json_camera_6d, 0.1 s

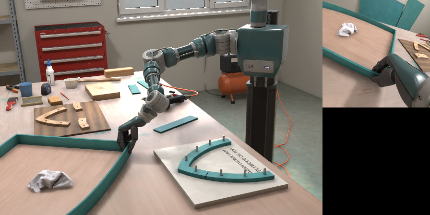R -135 164 1539, -8 100 4, -98 -8 17, 2, tips 16 35 125, 24 52 126, 6 52 124, -10 40 64, -21 40 58. Base. Camera 684, -4 -95 -32
{"arm": {"position": [-0.135, 0.164, 1.539], "rotation": [-0.168, 0.022, -0.986, -0.983, -0.081, 0.166], "gripper": 0.002, "thumb": [0.016, 0.035, 0.125], "index": [0.024, 0.052, 0.126], "middle": [0.006, 0.052, 0.124], "ring": [-0.010, 0.040, 0.064], "little": [-0.021, 0.040, 0.058]}, "base": [0.000, 0.000, 0.000]}

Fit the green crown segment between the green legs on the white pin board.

{"arm": {"position": [-0.150, 0.156, 1.564], "rotation": [-0.118, 0.024, -0.993, -0.991, -0.063, 0.116], "gripper": 0.000, "thumb": [0.018, 0.063, 0.113], "index": [0.021, 0.040, 0.120], "middle": [0.005, 0.043, 0.120], "ring": [-0.010, 0.040, 0.061], "little": [-0.021, 0.040, 0.055]}, "base": [0.000, 0.000, 0.000]}
